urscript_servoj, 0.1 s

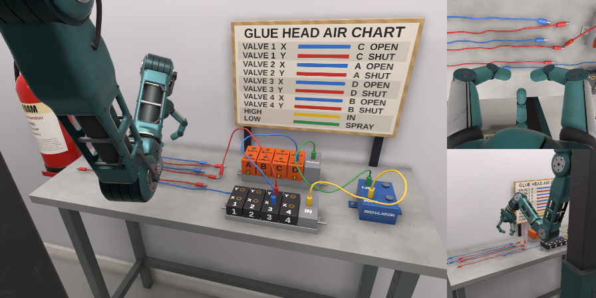R joints -14 11 118 26 -93 137, 463 136 136, 16 -3 -99, -44 -90 -4, 36, tips 0 -28 137, 22 13 136, -22 13 136. Torso joints 766. Base. Camera -189 -326 534, 80 35 -48, 37 -93 -5
servoj([-0.2444, 0.1972, 2.0598, 0.4557, -1.6274, 2.3956])
rq_move(192)
set_thumb([0.000, -0.028, 0.137])
set_index([0.022, 0.013, 0.136])
set_middle([-0.022, 0.013, 0.136])
set_torso([0.766])
set_base([0.000, 0.000, 0.0000])

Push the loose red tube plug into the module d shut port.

servoj([-0.3173, 0.1384, 1.9614, 0.4547, -1.4725, 2.4064])
rq_move(193)
set_thumb([0.000, -0.026, 0.136])
set_index([0.023, 0.014, 0.136])
set_middle([-0.023, 0.013, 0.136])
set_base([0.000, 0.000, 0.0004])
